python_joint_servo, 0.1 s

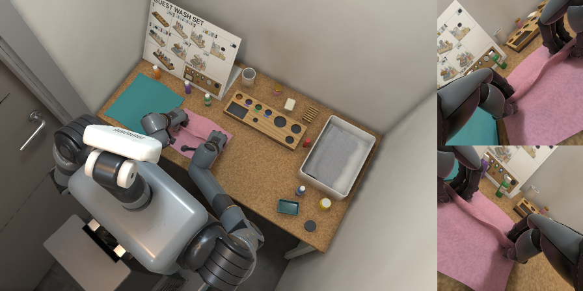R joints 20 6 -77 69 -20 -52 78, 422 124 19, 3 1 -100, 95 30 3, 12, tips 16 32 124, 25 61 125, 6 60 125, -14 60 121. L joints -26 19 -17 99 -5 -33 26, 395 287 19, 3 0 -100, -100 -4 -3, 16, tips 16 -30 124, 25 -63 126, 6 -62 125, -14 -62 121. Torso joints 854. Base. Camera 33 -242 1408, 27 24 -93, 66 -75 0
right.servo_j([0.348, 0.099, -1.345, 1.197, -0.345, -0.915, 1.360])
right.gripper.move(0.012)
right.move_thumb(0.016, 0.032, 0.124)
right.move_index(0.025, 0.061, 0.125)
right.move_middle(0.006, 0.060, 0.125)
right.move_ring(-0.014, 0.060, 0.121)
left.servo_j([-0.446, 0.338, -0.300, 1.731, -0.090, -0.572, 0.453])
left.gripper.move(0.016)
left.move_thumb(0.016, -0.030, 0.124)
left.move_index(0.025, -0.063, 0.126)
left.move_middle(0.006, -0.062, 0.125)
left.move_ring(-0.014, -0.062, 0.121)
torso.move(0.854)
base.move(0.000, 0.000, 0.000)

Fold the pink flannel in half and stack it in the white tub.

right.servo_j([0.341, 0.102, -1.348, 1.199, -0.352, -0.915, 1.365])
right.gripper.move(0.000)
right.move_thumb(0.016, 0.038, 0.124)
right.move_index(0.025, 0.056, 0.125)
right.move_middle(0.006, 0.055, 0.125)
right.move_ring(-0.014, 0.055, 0.121)
left.servo_j([-0.454, 0.337, -0.300, 1.729, -0.091, -0.567, 0.453])
left.gripper.move(0.000)
left.move_thumb(0.016, -0.035, 0.124)
left.move_index(0.024, -0.055, 0.125)
left.move_middle(0.006, -0.055, 0.124)
left.move_ring(-0.014, -0.058, 0.121)
